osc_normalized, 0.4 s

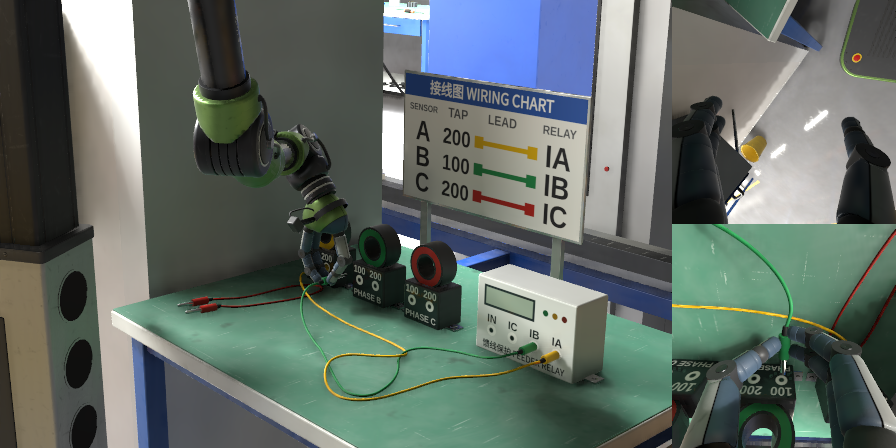R 503 -250 68, 1 -1 -100, 38 92 0, 6, tips 0 -12 144, 12 12 146, -12 11 146. L 287 220 137, 40 0 -92, -92 0 -40, 126, tips 0 75 145, 12 -74 147, -12 -74 147. Base. Camera -1151 -805 681, 91 30 -28, 31 -95 0

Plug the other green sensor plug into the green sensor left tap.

[0.050, -0.035, -0.073, -0.003, -0.001, -0.023, 1.00, 0.000, 0.028, -0.019, 0.000, -0.031, -0.016, 0.000, -0.026, -0.013, 0.000, 0.000, 0.000, 0.000, 0.000, 0.000, -1.00, 0.000, 0.000, 0.000, 0.000, 0.000, 0.000, 0.000, 0.000, 0.000, 0.000, 0.000, 0.000]
